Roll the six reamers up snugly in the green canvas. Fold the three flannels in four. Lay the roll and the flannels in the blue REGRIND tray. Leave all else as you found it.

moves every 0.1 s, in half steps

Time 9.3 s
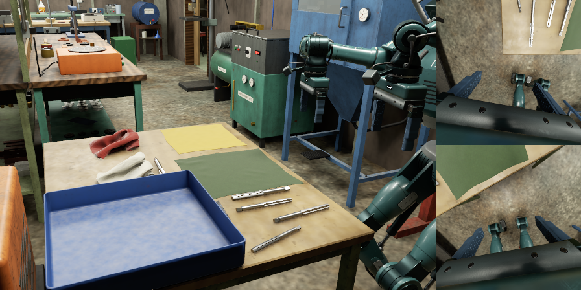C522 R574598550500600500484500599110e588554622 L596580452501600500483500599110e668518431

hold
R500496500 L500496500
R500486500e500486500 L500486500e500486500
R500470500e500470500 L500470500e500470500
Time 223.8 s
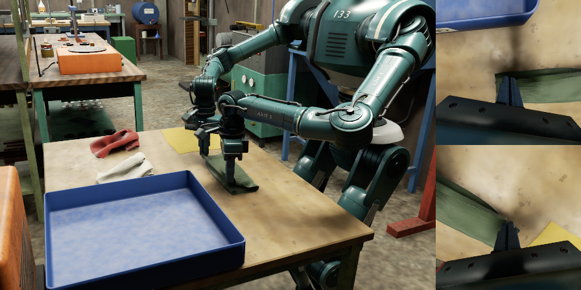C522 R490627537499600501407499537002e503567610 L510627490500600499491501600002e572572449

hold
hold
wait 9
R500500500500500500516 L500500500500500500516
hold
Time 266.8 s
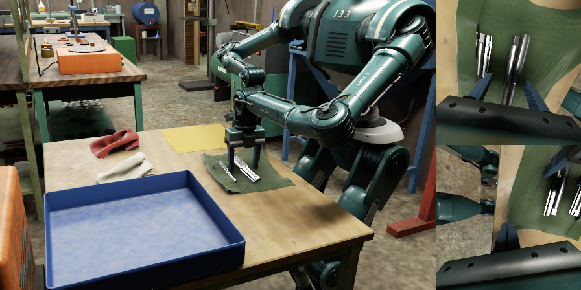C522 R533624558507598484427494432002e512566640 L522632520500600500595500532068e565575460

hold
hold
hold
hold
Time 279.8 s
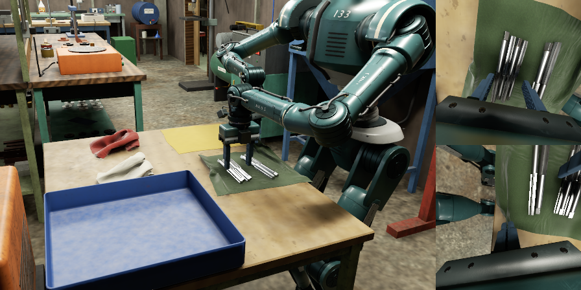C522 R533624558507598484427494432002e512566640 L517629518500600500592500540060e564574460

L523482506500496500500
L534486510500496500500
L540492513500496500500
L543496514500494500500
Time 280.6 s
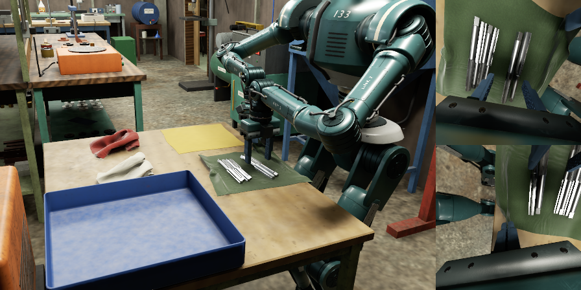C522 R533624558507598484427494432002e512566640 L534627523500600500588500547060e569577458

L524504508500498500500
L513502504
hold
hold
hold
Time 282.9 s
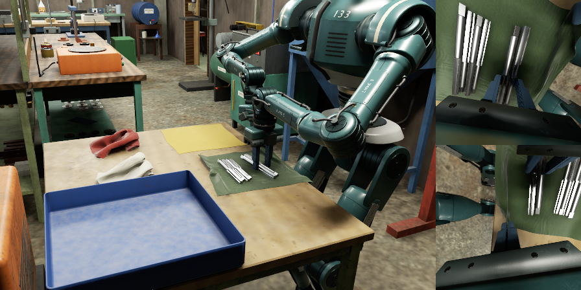C522 R533624558507598484427494432002e512566640 L536632524501600500587499549031e571580459

L500500500500500500492
hold
hold
hold
L498502501500498500492
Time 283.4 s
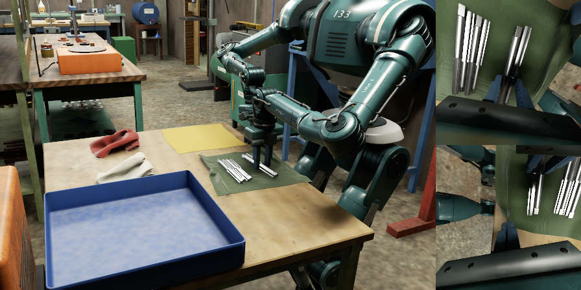C522 R533624558507598484427494432002e512566640 L536632524501600500587499549029e571580459

hold
hold
L499502498
hold
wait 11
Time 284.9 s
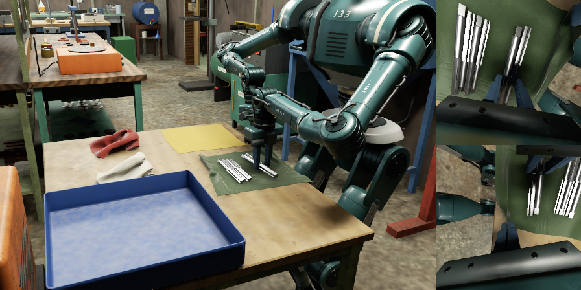C522 R533624558507598484427494432002e512566640 L536632524501600501587499549029e571580459

hold
hold
hold
hold
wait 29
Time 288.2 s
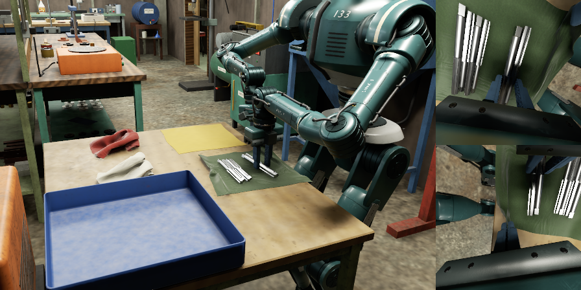C522 R533624558507598484427494432002e512566640 L536632524501600501587499549029e571580459

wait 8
L497500499499502503500
L496494497
L496486497
L495480498501502502500
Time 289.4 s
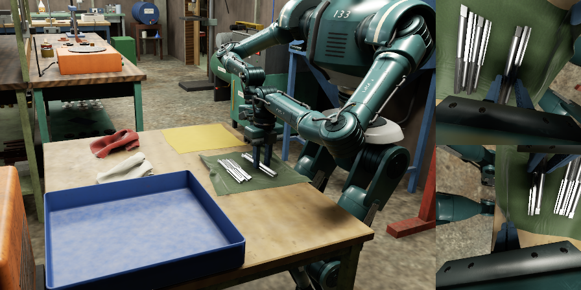C522 R533624558507598484427494432002e512566640 L536631524500600500587500548029e571580458

L494478496
L488480495498504501500
L486484494498504501500
L481490494500504500500
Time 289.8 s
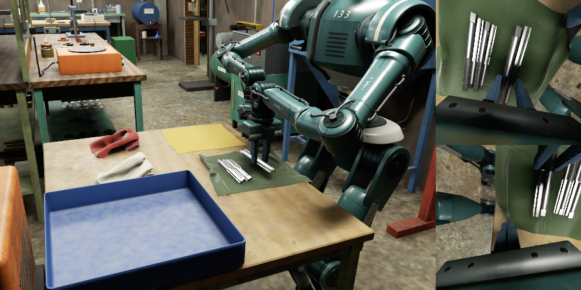C522 R533624558507598484427494432002e512566640 L534627523500600499589501546029e569578458

L476494492501504502500
L472494489501504502500
L472494489500504500500
L474496488500504500500
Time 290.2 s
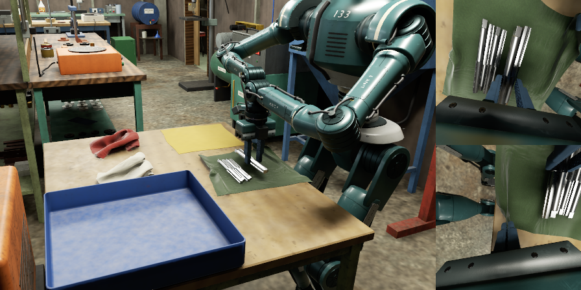C522 R533624558507598484427494432002e512566640 L528627520499600499590501544029e568576458

L473496491500504500500
L473498491500504500500
L473498491
L474500488500502500500
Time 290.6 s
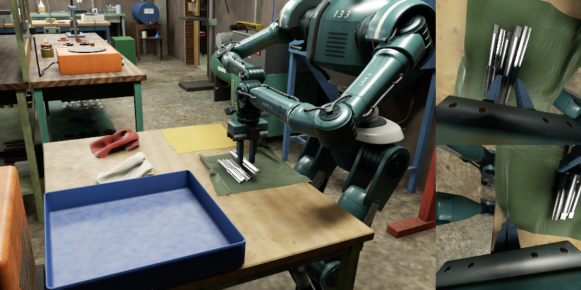C522 R533624558507598484427494432002e512566640 L523627518500600499591501541029e566574458

L474500488500504500500
L475500490
L479500493501502502500
L484498495
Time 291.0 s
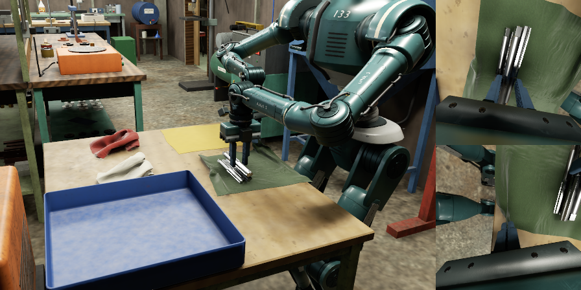C522 R533624558507598484427494432002e512566640 L518627516500600500592501539029e565573459

L491498496
hold
hold
hold
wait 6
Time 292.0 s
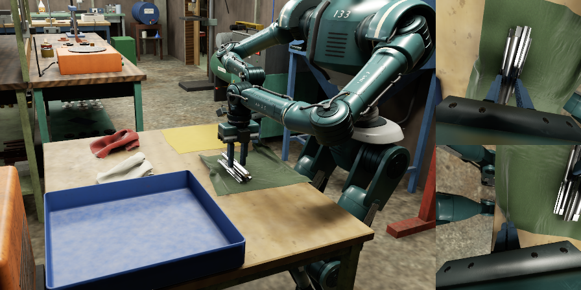C522 R533624558507598484427494432002e512566640 L516627515499600500592501539029e565573459

hold
hold
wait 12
L498498501
L498500501
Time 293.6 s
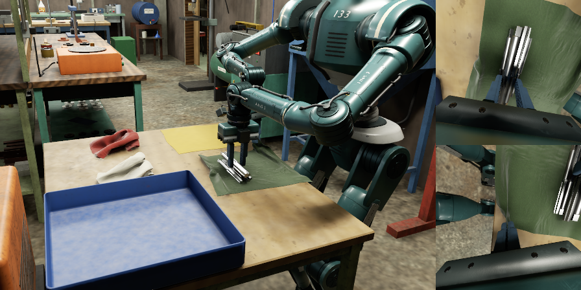C522 R533624558507598484427494432002e512566640 L516627515499600500592501539029e564573459

L497502499
L497504499501500497500
L497502499
L498500501
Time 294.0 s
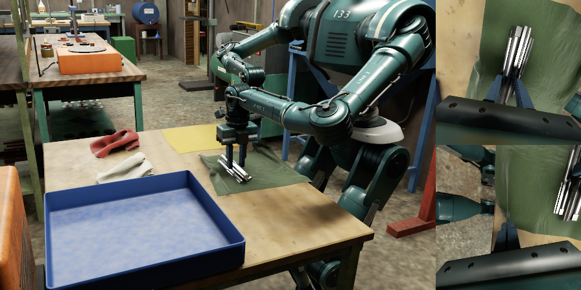C522 R533624558507598484427494432002e512566640 L516628515501600500592500539029e564573459

L500500500
L500502500
L500502500
hold
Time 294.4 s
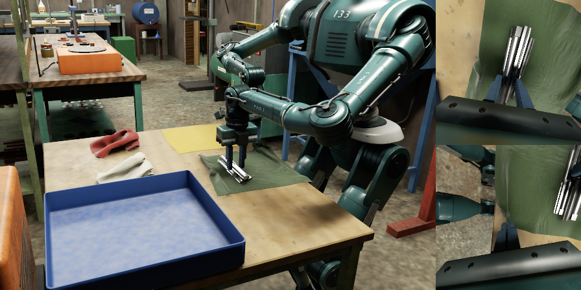C522 R533624558507598484427494432002e512566640 L516629515500600500592500539029e564574459

L500500500
L500502500
L500504500
hold
L500500500
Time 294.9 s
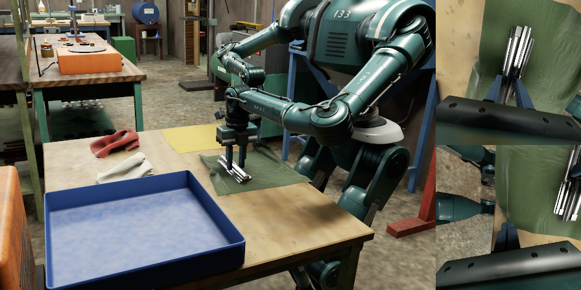C522 R533624558507598484427494432002e512566640 L516629515500600500592500539028e564574459

hold
hold
hold
hold
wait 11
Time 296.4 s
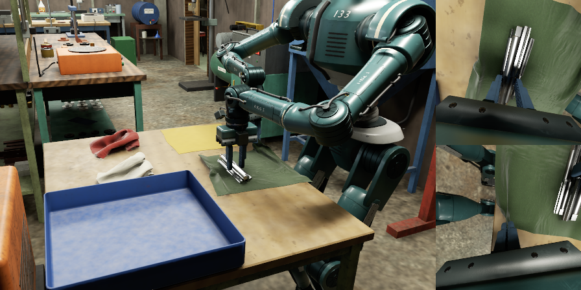C522 R533624558507598484427494432002e512566640 L516629515500600500592500539028e564574459

hold
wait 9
L500500500500500500510
hold
hold
